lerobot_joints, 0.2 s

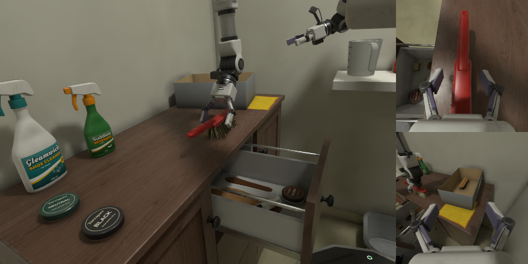R joints 110 2 87 94 -69 26, 639 -61 1059, 23 93 -29, 97 -25 -4, 96. L joints 101 7 106 -56 -42 7, 346 392 871, -49 49 -72, 70 71 0, 78. Torso joints 792. Camera -370 594 1153, 91 -18 -38, -24 -97 -10
{"right_j1.pos": 109.7, "right_j2.pos": 2.0, "right_j3.pos": 86.8, "right_j4.pos": 94.1, "right_j5.pos": -69.2, "right_j6.pos": 25.9, "right_grip.pos": 100, "left_j1.pos": 101.0, "left_j2.pos": 6.7, "left_j3.pos": 105.7, "left_j4.pos": -56.5, "left_j5.pos": -41.8, "left_j6.pos": 7.1, "left_grip.pos": 81, "t1.pos": 791.9}

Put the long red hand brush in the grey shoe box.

{"right_j1.pos": 109.7, "right_j2.pos": 2.0, "right_j3.pos": 86.8, "right_j4.pos": 94.1, "right_j5.pos": -69.1, "right_j6.pos": 25.9, "right_grip.pos": 100, "left_j1.pos": 100.9, "left_j2.pos": 6.8, "left_j3.pos": 105.5, "left_j4.pos": -56.4, "left_j5.pos": -41.9, "left_j6.pos": 7.0, "left_grip.pos": 41, "t1.pos": 791.9}
